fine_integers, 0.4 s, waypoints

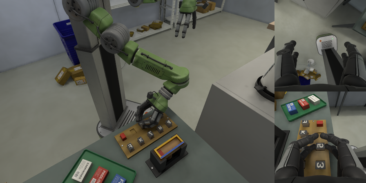R 294 -344 830, -44 -65 -62, -83 56 0, 2, tips 18 -11 144, 18 7 143, -18 19 146, -18 -19 146. L 361 140 1049, 5 -7 -100, -20 -98 6, 126, tips 18 74 147, 18 -74 147, -18 -74 147, -18 74 147. Base. Camera 464 -723 1416, -31 65 -69, 92 39 -5
29439,-34443,82986,10778,-20206,5230,238,1842,-1117,14392,1842,721,14302,-1842,1904,14568,-1842,-1907,14569,36057,13993,104902,30593,-3077,819,12610,1842,7401,14657,1842,-7409,14653,-1842,-7409,14653,-1842,7409,14653,0,0,0

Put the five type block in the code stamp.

31061,-35189,88688,10717,-20239,5177,1995,1842,-1781,14645,1842,1823,14636,-1842,1806,14668,-1842,-1808,14669,35962,13994,104939,30592,-3079,838,12610,1842,7402,14656,1842,-7410,14652,-1842,-7410,14652,-1842,7410,14652,2,5,1
